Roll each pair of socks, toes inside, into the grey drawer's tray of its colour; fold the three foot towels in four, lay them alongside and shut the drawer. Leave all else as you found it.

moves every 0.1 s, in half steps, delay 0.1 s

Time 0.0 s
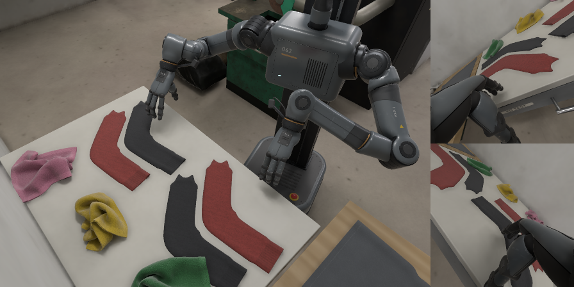C548 R452691472499600500449500414096t517487622i529606624m506607625r482607621e488689568 L544697405501600500551500586096t517513622i529394623m506393625r482393621e639684406

hold
R500496500 L500496500
R500486500e500486500 L500486500e500486500
R500472500e500472500 L500474500e501472501
R500460500e500460500 L500462500e500460500
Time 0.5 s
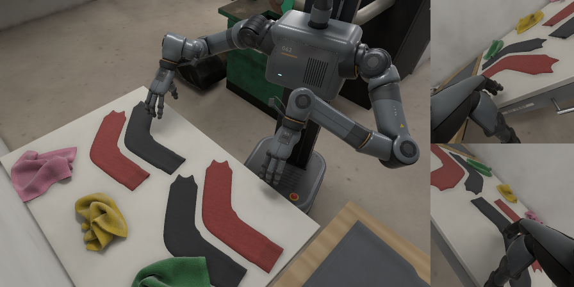C548 R452689472499600500449500414096t517487622i529606624m506607625r482607621e488687568 L544695405501600500551500586096t517513622i529394623m506393625r482393621e639683406

R501452501e499456499 L501452501e499456499
R500446500e496454499 L500446500e496454499
R500452500e499456499 L500452500e499456499
R500456500e499458499 L500454500e500456500
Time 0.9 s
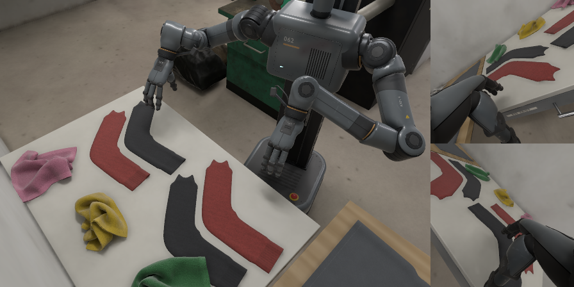C548 R452678472499600500449499414096t517487622i529606624m506607625r482607621e487678567 L544684405501600500551500586096t517513622i529394623m506393625r482393621e638674406

R500458500e500458500 L500456500e500458500
R500458500e500458500 L500458500e500458500
R501460501e501458501 L500460500e501458501
R501458501e501456501 L500458500e500458500
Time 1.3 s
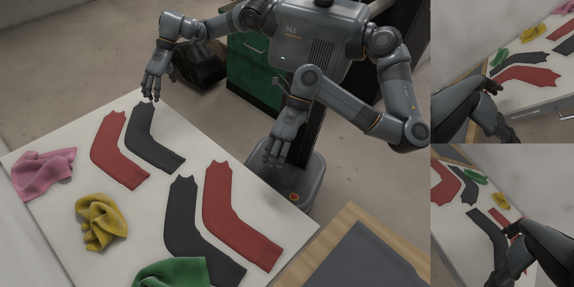C548 R452669472499600500449500414096t517487622i529606624m506607625r482607621e487669567 L544675405501600500551500586096t517513622i529394623m506393625r482393621e638664406

R500460500e501458501 L500460500e501458501
R500458500e500458500 L500458500e501458501
R500456500e500456500 L500458500e500456500
R501458499e500456500 L501458501e503456500
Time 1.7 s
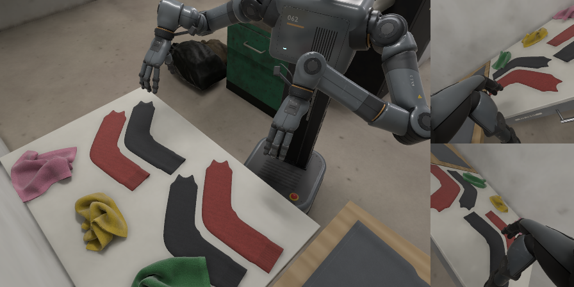C548 R452660472499600500449500414096t517487622i529606624m506607625r482607621e487660567 L544666405501600500551500586096t517513622i529394623m506393625r482393621e638655406

R500466500e503460503 L501466501e504458501
R500480500e506472503 L500478500e504472501
R500492500
hold
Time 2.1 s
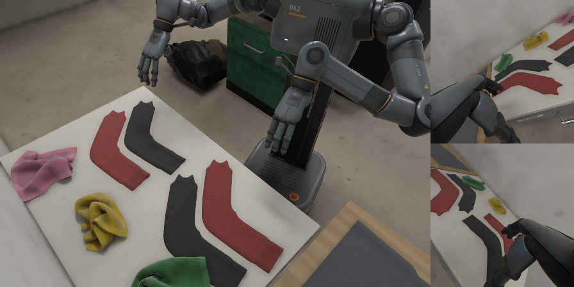C548 R452654472500600500449500414096t517487622i529606623m506607625r482607621e488651568 L544660405501600500551500586096t517513622i529394623m506393625r482393621e639646406

hold
hold
hold
B501500499
B509500492
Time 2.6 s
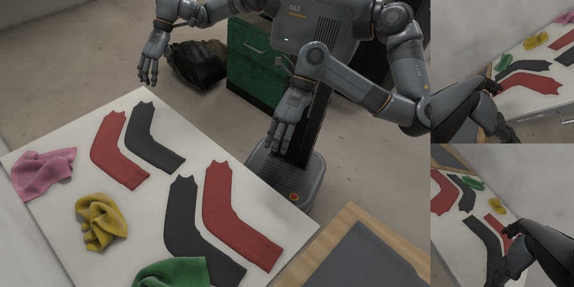C548 R452654472499600500449500414096t517487622i529606623m506607625r482607621e488651568 L544660405501600500551500586096t517513622i529394623m506393625r482393621e639646406

B523500481
B538499468
R493506493 B549498458
B556497452
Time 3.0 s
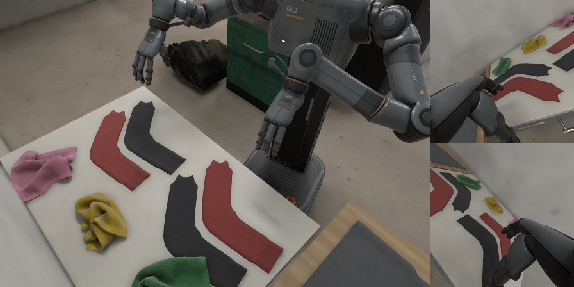C548 R446653472499600499445499416096t517487622i529606624m506607625r482607621e486651565 L535659401500600499555500583096t517513622i529394623m506393625r482393621e629646397

B558497452
B556498456
L500498503 B549498463
B538499470
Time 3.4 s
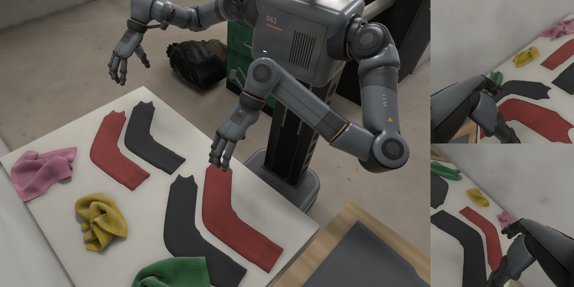C548 R427654473500600500434500425096t517487622i529606624m506607625r482607621e480651560 L504660389501600500567499575096t517513622i529394623m506393625r482393621e597646373

B524499480
hold
R507494504 L509494505
hold
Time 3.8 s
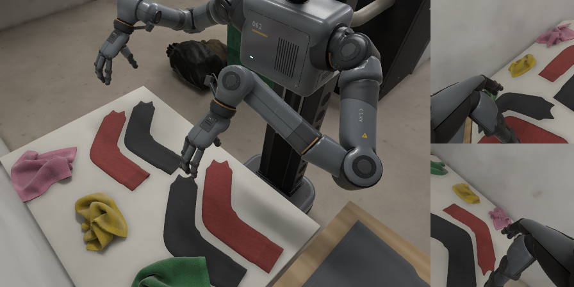C548 R417654473500600500429500430096t517487622i529606623m506607625r482607621e477651557 L489660385501600500571499570096t517513622i529394623m506393625r482393621e581646363

hold
hold
hold
hold
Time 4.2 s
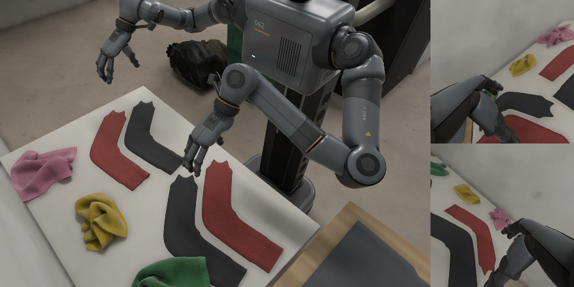C548 R418653473499600500429500429096t517487622i529606623m506607625r482607621e477651557 L491660386501600500571500570096t517513622i529394623m506393625r482393621e583646363

R503498502 L503498502
hold
hold
E503500
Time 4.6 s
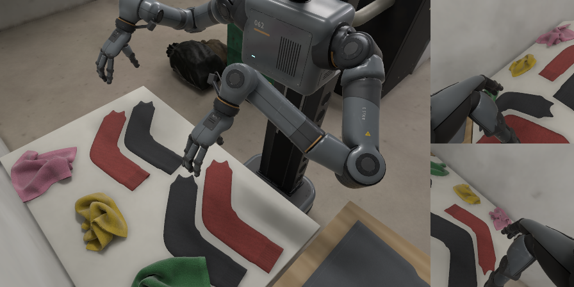C548 R419653474499600500429499429096t517487622i529606623m506607625r482607621e477651557 L491660386501600500571500570096t517513622i529394623m506393625r482393621e582646363

E519500
E542500
E557499
E553499
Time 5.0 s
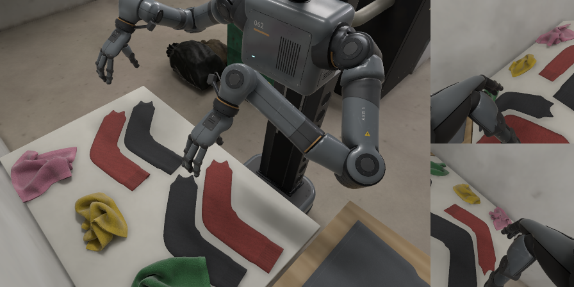C548 R419653474499600500429500430096t517487622i529606623m506607625r482607621e477651557 L491660386501600500571500570096t517513622i529394623m506393625r482393621e582646363

hold
hold
hold
hold
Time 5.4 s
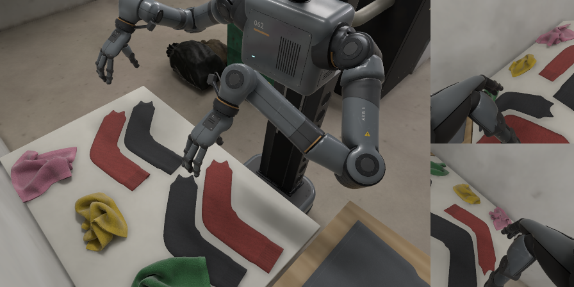C548 R418654473499600500429500430096t517487622i529606623m506607625r482607621e477651557 L491660386501600500571500570096t517513622i529394623m506393625r482393621e582646363

hold
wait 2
R511506486500496500500t500502500i500499500m500499500r500499500 L503504489500506500500t500498501i500501501m500501500r500501500
R524510467500492500500t500508502i500495501m500497500r500497500 L507508476500514500500t500491503i500505502m500503501r500504500
R532514453500488500500t500502500i500499500m500499500 L511510463500520500500t500498500i500501500m500501500
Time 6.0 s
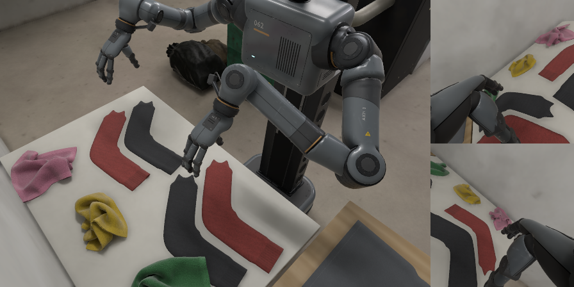C548 R419654472500600500430500429096t517488622i529606624m506607625r482607621e477651557 L491660385501600500572500569096t517512622i529394624m506393625r482393621e584646363

R538518448500486500500t500503501i500497501m500498500 L513512456499524501500t500485503i499510502m500508500r500505500
R542522440500484500500m500496500r500497500 L514516452500526500500t499500500i500502500m500501499r500502500
R548524435499482499500t500504501i499495501m500497500 L514518449500528500500t500498500i500504500m500504500r500505500
R551528429499480499500i500496500m500495500r500495500 L514520443500532500500t500500499m500501500
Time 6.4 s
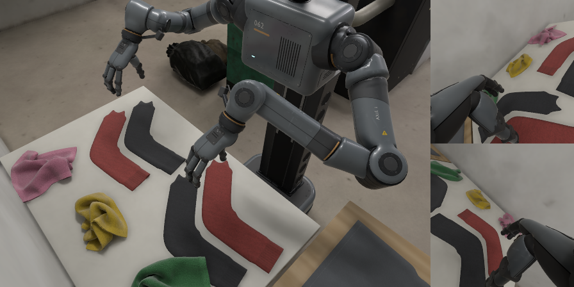C548 R427658461499600500438500422095t517492623i529602625m506604625r482603621e474651555 L493663376501600500583499556085t517502625i528402625m506399625r483398621e595644362

R553530426500480500500t500505501i500498500m500499500r501494500 L515522442500534500500t500488501i500506501m500504500r500506500
R556530423500480500500t500518502i500492502m500495501 L517524438501534501500t500498500i500503500m500504500r500503500
R556532421499478499500t500504500i500496500m500496500 L517526438501536501500t500497500i500504500m500505500r500505500
R556534421499478499500m500495500r500495500 L517526438499536501500t500501499i500502499m500505500r500504500
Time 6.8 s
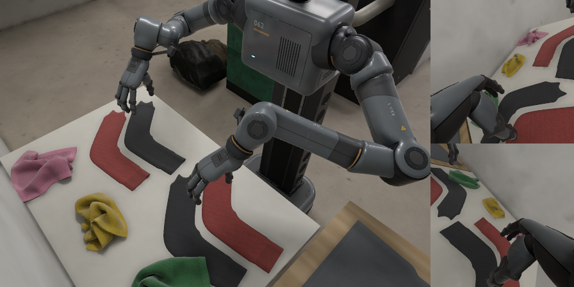C548 R438664445499600501450500414083t517499625i528597625m506600625r483597621e467651549 L496668364501600500594499533077t517497625i528405625m506401625r483404621e607641362

R556534421499478499500t500496498i500499498m500494499 L517526438499536501500t500499499i500504500m500505500r500505500
R553534423499480499500t500500499i500498499m500495500r500495500 L517528441500536500500t500498500i500504500m500505500r500505500
R552534425499480499500t500503500i500496500m500495500r500495500 L515528442500536500500t500496500i499505500m500505500r500505500
R549534431497480500500t500505500i499494500m500495500r500495500 L515526445500534500500t500495500i500504500m500505500r500505500
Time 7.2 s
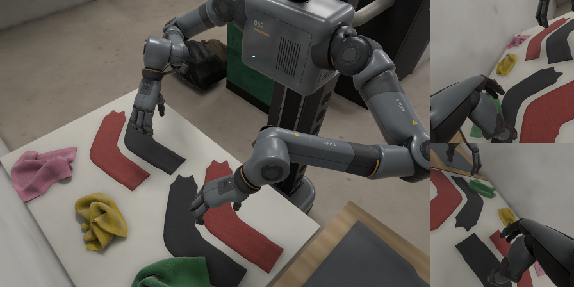C548 R450672428500600501464501407075t517502624i528592624m506593624r483592621e461654536 L500674350500600500600500507073t517498624i528409625m506407625r483409621e613637362

R546534436499482501500i499494500m500495500r500495500 L515526450500532500500i500505500m500505500r500505500
R541532445500484500500t500504500i500495500m500495500r500495500 L514528458500530500500t500496500m500505500
R535530450499486499500t500504500i500495500m500495500r500495500 L510526462499526499500t500496500m500501500r500504500
R531530457499488499500t500504500m500495500 L510526467497524500500t501482499i499509500m500505500
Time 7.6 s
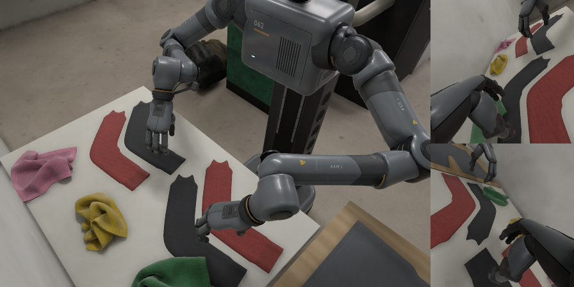C548 R460679414500600501477501403064t517506624i527586625m506587625r484586621e459658523 L503680339500600501598500482062t517493624i527415625m506413625r484415621e611636361

R525532463499488499500t500504500i500496500m500495500r500497500 L510528473499522501500t500497500i500504500r500503500
R524532465499488501500t500504500r500498500 L508530475500522500500t500496500i500504500m500503500
R525532466499490501500t500509500i500494500r500497500 L508532475500522500500t500494499i500506499m500506499r500503500
R524534467499490499500t501522497i499487499m500494499 L508534475500520500500t500501500i500501500m500503500
